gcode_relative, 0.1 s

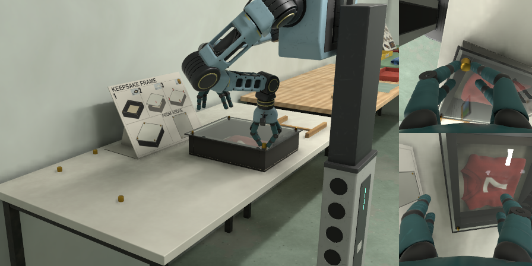R 489 -99 972, -16 0 -99, -99 0 16, 112, tips 18 -66 131, 19 66 131, -19 66 131, -19 -66 131. L 196 20 909, 6 -17 -98, 94 35 0, 13, tips 17 14 131, 19 -15 132, -19 -26 131, -19 26 131. Base. Camera -553 1505 1446, 55 -78 -30, -82 -57 0

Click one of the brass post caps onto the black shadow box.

T2 G91 G1 X0.3 Y0.2 Z-0.9 A0.0 B0.0 C0.0 S0.2
